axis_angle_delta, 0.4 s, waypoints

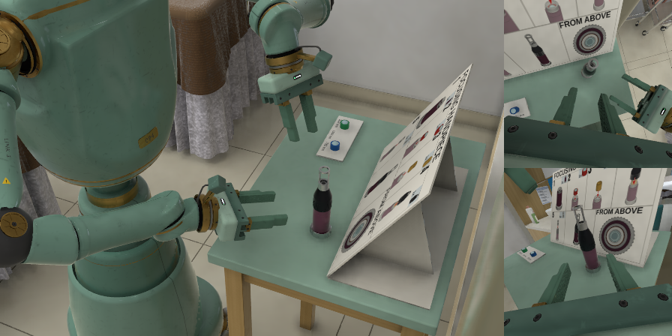R 474 -20 96, 61 76 -21, 78 -62 0, 58. L 474 80 216, 36 -12 -92, -32 -95 0, 35. Base. Camera 939 -768 922, -44 64 -64, 83 55 -2

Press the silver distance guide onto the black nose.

done
